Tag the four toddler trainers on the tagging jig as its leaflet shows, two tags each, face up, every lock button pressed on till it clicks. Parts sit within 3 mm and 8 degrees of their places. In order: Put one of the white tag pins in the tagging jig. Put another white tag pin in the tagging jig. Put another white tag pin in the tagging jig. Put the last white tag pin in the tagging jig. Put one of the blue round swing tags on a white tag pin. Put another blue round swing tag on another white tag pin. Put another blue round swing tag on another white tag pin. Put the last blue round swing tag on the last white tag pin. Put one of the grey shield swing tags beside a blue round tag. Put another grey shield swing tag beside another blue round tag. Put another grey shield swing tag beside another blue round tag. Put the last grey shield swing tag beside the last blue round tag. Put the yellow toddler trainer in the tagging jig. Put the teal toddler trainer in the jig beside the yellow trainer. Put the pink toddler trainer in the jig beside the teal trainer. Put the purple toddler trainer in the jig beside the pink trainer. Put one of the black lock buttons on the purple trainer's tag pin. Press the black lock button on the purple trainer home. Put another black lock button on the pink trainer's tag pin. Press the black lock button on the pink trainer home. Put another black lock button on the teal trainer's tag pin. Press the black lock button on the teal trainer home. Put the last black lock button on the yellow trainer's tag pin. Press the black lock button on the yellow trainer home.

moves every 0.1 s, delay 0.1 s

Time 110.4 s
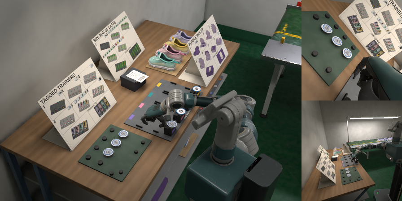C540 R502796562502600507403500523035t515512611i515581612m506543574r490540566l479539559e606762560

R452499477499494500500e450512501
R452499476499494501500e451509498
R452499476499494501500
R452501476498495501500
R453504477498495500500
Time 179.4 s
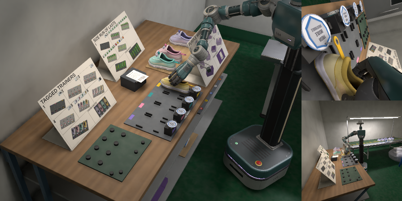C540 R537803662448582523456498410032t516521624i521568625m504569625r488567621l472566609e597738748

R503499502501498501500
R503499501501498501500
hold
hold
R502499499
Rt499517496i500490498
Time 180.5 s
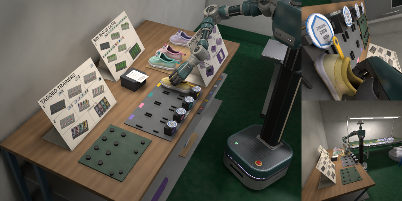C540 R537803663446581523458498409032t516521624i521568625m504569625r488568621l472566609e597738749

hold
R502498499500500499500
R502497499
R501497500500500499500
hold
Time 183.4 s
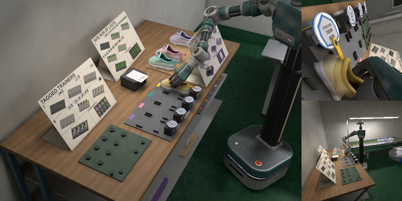C540 R537806663447582523458499409039t515518625i521571626m504572625r488570621l472569609e597739748

Rt500484499i500517499m500515499r500516501l500520500
Rt500487500i500514500m500514500r500516500l500518498
Rt500493500
Rr500505500
hold
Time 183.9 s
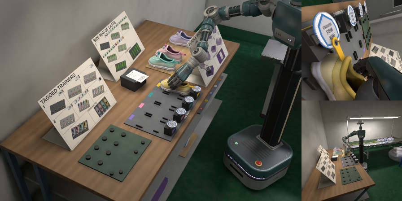C540 R537806663447582523458499409073t515502624i521591625m504590625r488590621l472590609e597739748

hold
R501483500499500499500e496488504
R501466500498500497500
R500451501497501495500
R500447500497501494500
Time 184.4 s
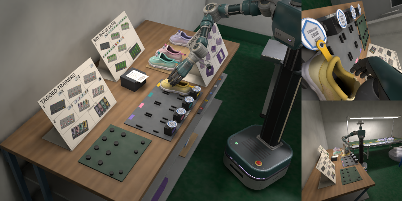C540 R537798663450584522458498409074t515502624i521591626m504591625r488592622l473590609e596735750

R495444499497501493500
R489447498497500492500
R475457496496500492500
R463470496496501491500
R460483509495501488500
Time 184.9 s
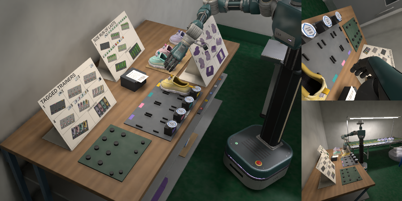C540 R530773662462591517457499410074t515502624i521591626m504591625r488592622l473590609e593724751

R467493526494501487500
R483498544494501489500
R499499552495501492500
R509499555497501494500
R514499553497501494500
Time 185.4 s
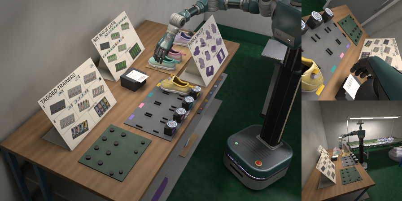C540 R519770680480598508455499411074t515502624i521591626m504591625r488592622l473590609e594720755

R515501552498501494500
R515503552498500494500
R515507552497500493500
R514512550497501492500
R513521543497501493500
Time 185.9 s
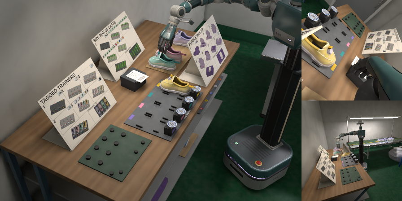C540 R527772707492600504454499411074t515502624i521591626m504591625r488592622l473590609e606713772

R510529535498500494500
R507532522499500497500
R504529510
R503518502
hold
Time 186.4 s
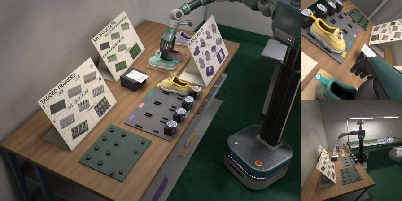C540 R530787720498600501454500411074t515502624i521591626m504591625r488592622l473590609e611712776

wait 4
R501499499
hold
hold
hold
R495510502502500505500
R488521504505499509500
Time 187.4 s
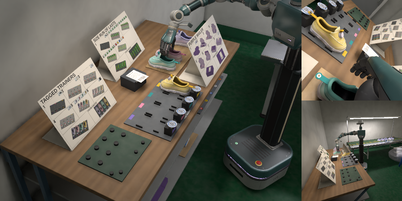C540 R530787720497600501454500411074t515502624i521591626m504591625r488592622l473590609e610713775

R488526505507499512500
R490523504508500515500e497504497
R494520503508500517500e499501499
R495518502508500516500
R495519503507500513500
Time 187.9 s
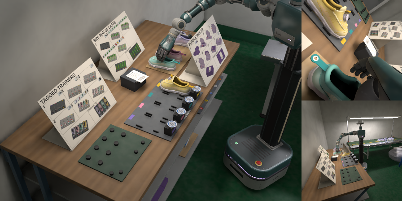C540 R523800723473595514454500411074t515502624i521591626m504591625r488592622l473590609e609715774

R494518502505499510500
R497511501
R500503500
hold
hold
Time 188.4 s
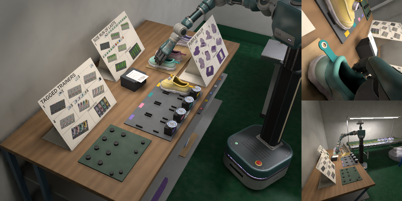C540 R519806725462591519455500411074t515502624i521591626m504591625r488592622l473590609e608718773

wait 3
R503499498
hold
hold
R502499499
Rt500505500i500498500m500497500r500498500l500499500
Rt500510500i500492500m500492500r500492500l500493500
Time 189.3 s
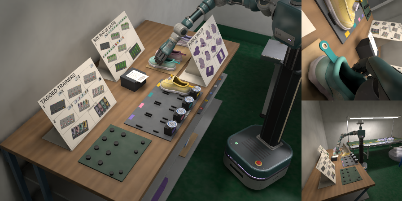C540 R520806725462591519455500411074t515502624i521591626m504591625r488592622l473590609e608718773

Rt500514500i500489500m500488500r500488500l500490500
Rt500507501i500489500m500488500r500488500
Rt500499500i500489500m500501500r500501500l499492499
Rt500509500i500499500m500500499r500500499l499502500
Rt500519499i500499500m500499499r500499500
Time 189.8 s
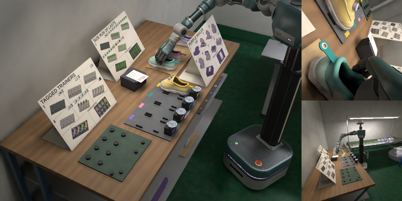C540 R520806725462591519455500411061t515506625i521580626m504583626r488582622l473578609e608718773

Rt501526497i500495499m500495499r500497500l500505500
Rt501522497i500492499
Rt501521497i500489499m500492499l500499500
Rm500491499r500496500
hold
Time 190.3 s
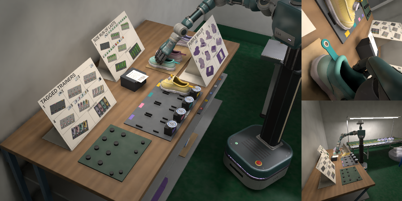C540 R520806725463591519455500411055t516513624i521581626m504584625r488583622l472581609e608718773

Rm500493499r500496499
R502497499
R502490499t500520497i500488498m500491499r500496499l500496500
R500480500
R498467501i500487498m500491499r500496500
R494456501
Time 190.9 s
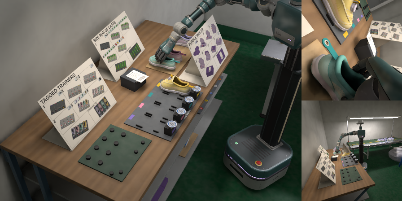C540 R519803725463591519455500411049t516516624i521578625m504581625r488580621l472577609e609717773

R488451496
R482453488t500519497i499491499m500494499r500497500
R474464475t500520496i499489499m500493499r500497500l501499500
R468476465500499501500t500520496r500497500l501497500
R466486458i500488498m501492499r500497500e469517464
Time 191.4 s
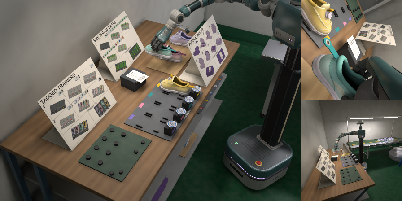C540 R511781721463591519455500411044t516519624i521576625m504578625r488577621l472576609e607714772

R466491457e468514458
R468494455
R470497455r500497500
R474499452
R479499449500499500500t500519496i500488498m500493498r500496499l500498500
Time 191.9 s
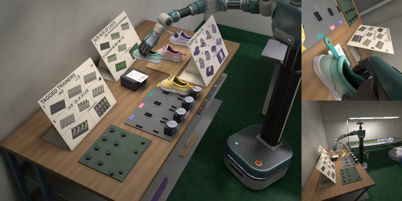C540 R493777698462591518456500410039t515521624i521574625m505576625r488575621l473573609e592722750

R489499446
R500499445499499501500
R514498447e494500478
R526498451e497498490
R535498456
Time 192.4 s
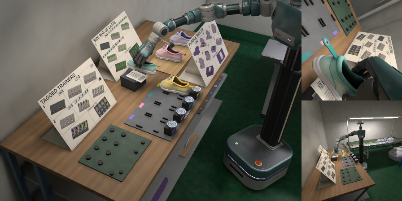C540 R488777670462591517457499410036t515522624i521572625m505574625r488573621l473572609e584724729

R542500460499499500500
R545503464
R546507466500499500500
R543514468t501518496i500489498m500493499r500498500l500498500
R540523470e501511492
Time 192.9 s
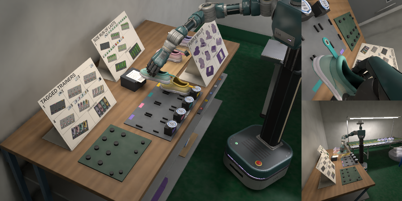C540 R509778650461591517458499409035t515523624i521572625m505574625r488573621l473571609e585725730

R531531476
R523536483
R513536491
R507531496499499500500
R503518500
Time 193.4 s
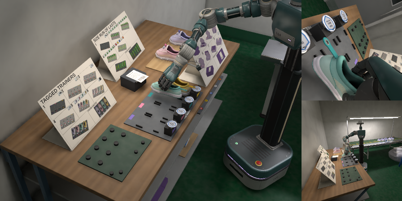C540 R523795639461591517459499409033t515523624i521571625m505573625r488572621l473570609e587733726

R502506500
hold
Rt501518495r500498500l500499500
hold
hold
R501498500
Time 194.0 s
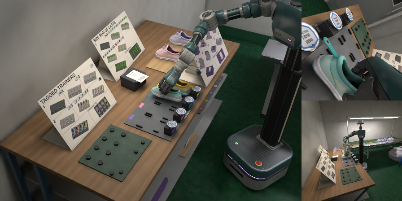C540 R523800639461591516459499409033t515524624i521571625m505572625r488572621l473569609e587736725

hold
R501498501
hold
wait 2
R504502500501501501500m499494498r500497500
R507506501501501502500
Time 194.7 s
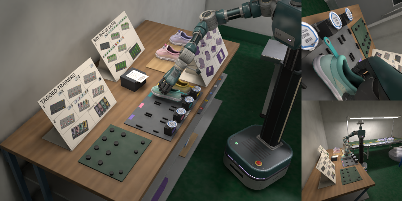C540 R523800639461591516459499409033t515524624i521571625m505572625r488572621l473569609e587735726

R507508500
R505507500
R503504500500501500500
Rr500497499
hold
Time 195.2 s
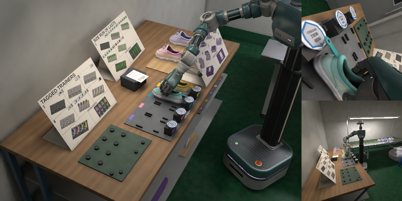C540 R525803639460590517458499409032t515524624i521571625m504572625r488571622l473569609e588738726

hold
R503498500500499500500
R503498501500498500500
hold
hold
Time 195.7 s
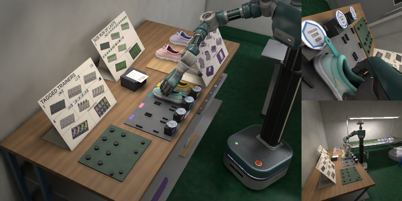C540 R525803640460590517459499409032t516524624i521571625m504572625r487570621l473569609e588737726

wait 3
R502499499
R502501499
R501503499
R501503500
R501503500
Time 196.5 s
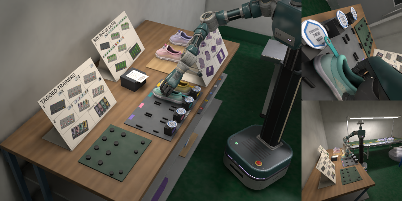C540 R525804640460590517459499409032t516524624i521571625m504572625r487570621l473569609e588738726

R501503500
R502503499
R502503499500499500500
R502503499
hold
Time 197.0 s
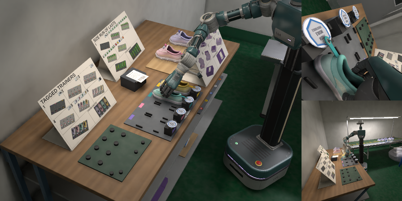C540 R525806639460590516460499409032t516524624i521571625m504572625r487570621l473569609e589739725

hold
hold
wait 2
R501500500
hold
hold
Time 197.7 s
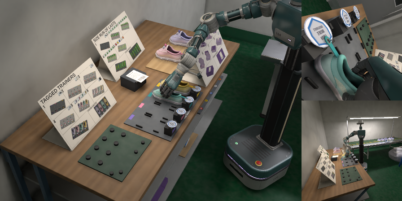C540 R525806639460590516460499408032t516524624i521571625m504572625r487570621l473569609e589739725

Rt500513497i499492498m501496499
Rt500504500i500497500m500499500r500499500
Rt500499500i500501500m500501500r500501500l500501500
Rt500499500r500502500l500502500
Rt500499500i500502500m500502500r500502500l500503500
Rt500498500i500502500m500502500r500502500l500503500
Rt500494500i500505500m500505500r500506500l500507500
Rt500487500i500512500m500512500r500513500l501512500
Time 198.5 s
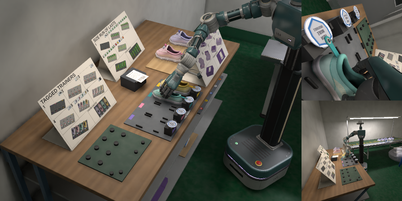C540 R525807639460590516460499408040t515520624i521574626m504576625r487574621l473572609e589739725

R502500500t500482500i500516500m500517500r501519500l501515500
Rm500513500r500514500l500513499
Rt500492500m500506500r500507500l500507499
Rt500498500r500501500l499505498
Rm500499500
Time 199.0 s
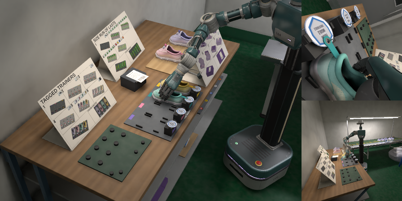C540 R525807639460590516460499408075t515502624i521591626m504592625r487592622l473590609e589739725

hold
hold
hold
Rt500506500i500495500m500495500r500494500l500496500
Rt500510500i500490500m500490500r500490500l500496500
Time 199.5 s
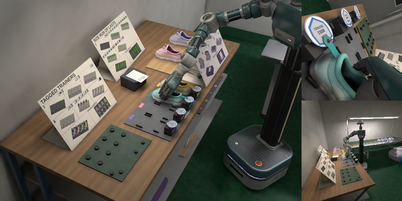C540 R525807639460590516460499408074t515502624i521591626m504591625r488592622l473590609e589739725

R501499500t500504500i500499500m500499500r500494500l499499500
Rt500503500i500501500m500501500r500496500l499501499
Rr499500500l499502498
Rt500504500i500498500m500498500r500499500l499501498
hold
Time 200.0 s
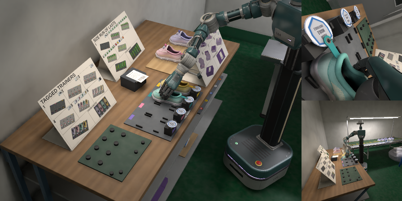C540 R525807639460590516460499408066t515507624i521587626m504588625r487585622l473583610e589739725

hold
Rt500504500r500499500
Rl500499500
hold
R501499499i500499500m500498500
hold
R500499498500501500500
hold
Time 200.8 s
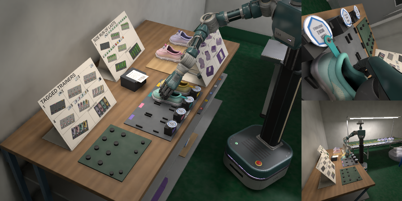C540 R525807639460590516460499408063t516508624i521585626m504587626r487585622l472583609e589739725

hold
Rt499504500
Ri500499500
Rt500502500m500499500
Rt501500500i500501500m500501500
Rt500499500r500501500l500501500
